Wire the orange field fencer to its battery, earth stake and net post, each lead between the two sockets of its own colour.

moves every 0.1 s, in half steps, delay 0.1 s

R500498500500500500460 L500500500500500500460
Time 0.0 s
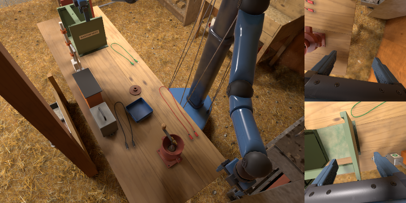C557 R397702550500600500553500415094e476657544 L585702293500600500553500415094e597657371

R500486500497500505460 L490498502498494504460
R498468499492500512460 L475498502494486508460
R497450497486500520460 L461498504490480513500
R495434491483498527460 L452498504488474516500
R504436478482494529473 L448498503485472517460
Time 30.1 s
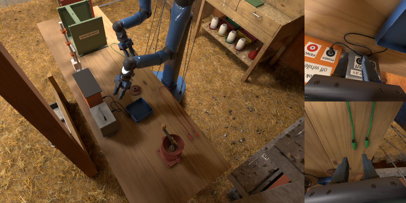C557 R474759516536587466569500573036e497721602 L461751422466586463575500433036e539721493

L587504450501468498500
L586504452500466500500
L584506451498466499500
L583506453498468499500
L580504455500468500500
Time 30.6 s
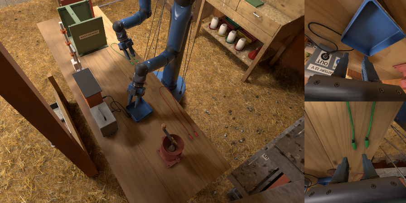C557 R474759516536587466569500573036e497721602 L487753407481587454593500462036e544722496

L561502464500476500500
L540502476499484497500
L520500490
L505500498500498500500
hold
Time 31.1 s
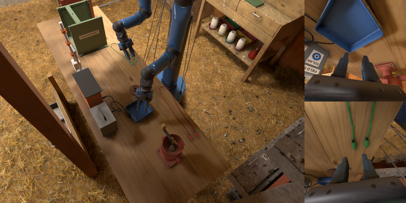C557 R474759516536587466569500573036e497721602 L497753401488587452597500475036e545722496

L500500500
R500502500
R500520500
R502540501500502500500
R503550503
R501550503
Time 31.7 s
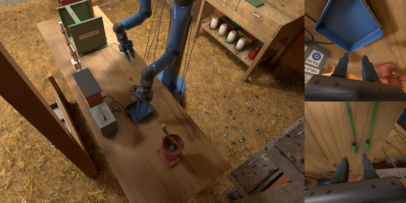C557 R474765516536587465569500572036e498721603 L497753401488587452597500475036e545722496

R500540500
R500526500
R500512500
hold
hold
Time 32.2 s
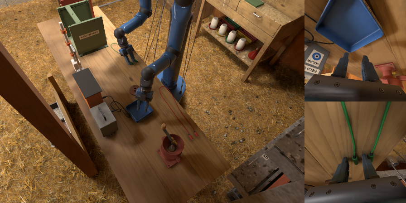C557 R474773516536587465569500572036e498721603 L497753401487587452597500475036e545722496

R500502500500500500464
hold
hold
hold
hold
hold
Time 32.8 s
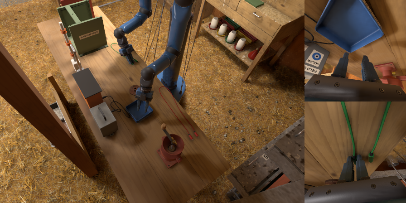C557 R474773516536587465569500572012e498721603 L497753401487587452597500475036e545722496

R500490500
R500466500500502500500
R491444496500508500500
R478432490500518500500
R465440486500526500500
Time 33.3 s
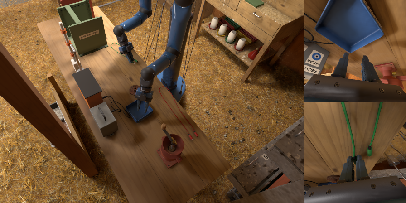C557 R473764516534587464573500569012e497721602 L497753401488587452597500475036e545722496

R457466483500532500500
R454484481500536500500
R454490481500536500500
R455492484500534500500
R455492484500536500500
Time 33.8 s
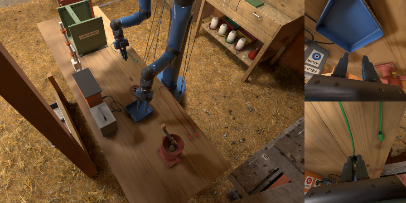C557 R462756511523587456589500545012e496721600 L497753401488587452597500475036e545722496

R453494483500536500500
R453494483499534502500
R452496485499534502500
R452496485500536500500
R453496483500536500500
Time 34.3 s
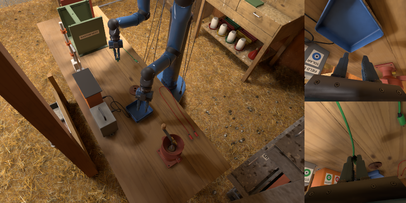C557 R448755506505587450600500510012e493722596 L497753401488587452597500475036e545722496

R452496485499536502500
R452496485499536502500
R452496485500534500500
R454498485500534500500
R452498485500536500500
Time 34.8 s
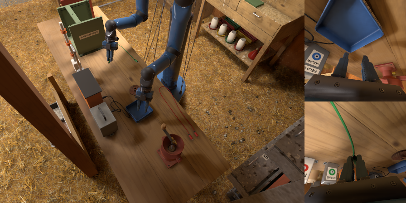C557 R435754502490587451598500479012e490722592 L497753401488587452597500475036e545722496

R452498485500536500500
R454498485500534500500
R453498487500534500500
R453498487500536500500
R456498486500536500500
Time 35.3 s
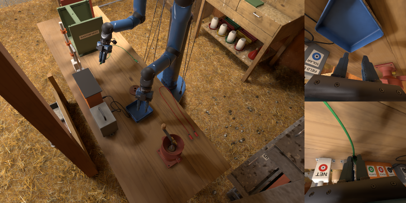C557 R422754498474587457585500447012e485722585 L497753401488587452597500475036e545722496

R456498486500536500500
R456498486502534501500
R458498487502532501500
R465500490499528502500
R477500494499520502500
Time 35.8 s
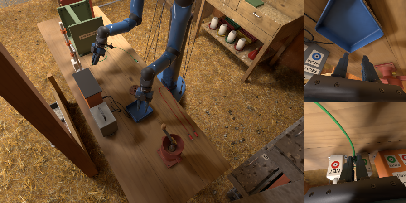C557 R408754494460587470561500421012e477719574 L497753401488587452597500475036e545722496

R488498497500512500500
R496498500
hold
R500500500
hold
R503506493
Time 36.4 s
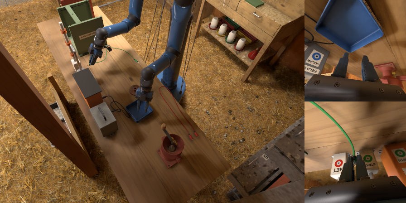C557 R406754493458587473554500416012e476719573 L497753401488587452597500475036e545722496

R507516479
R509526467
R511532457
R506528459
R495518469
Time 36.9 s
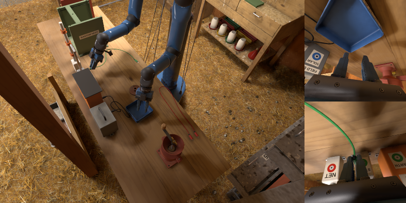C557 R408760485458587473554500416012e475717568 L497753401488587452597500475036e545722496

R490508480
hold
hold
hold
hold
